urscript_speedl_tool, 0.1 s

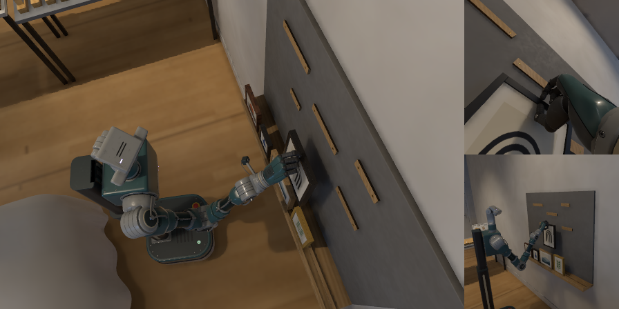R 164 1086 428, 95 9 29, 7 -99 9, 3, tips 18 33 107, 19 57 108, 6 45 63, -10 43 56, -22 42 51. Base. Camera 2326, -6 92 38, 100 7 0

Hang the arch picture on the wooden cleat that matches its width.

speedl(in_tool([0.047, 0.110, 0.059, 0.00, 0.00, 0.00]), a=5)
rq_move(255)
set_thumb([0.000, 0.000, 0.000])
set_index([0.000, 0.000, 0.000])
set_middle([0.000, 0.000, 0.000])
set_ring([0.000, 0.000, 0.000])
set_little([0.000, 0.000, 0.000])
set_base([0.000, 0.000, 0.00])
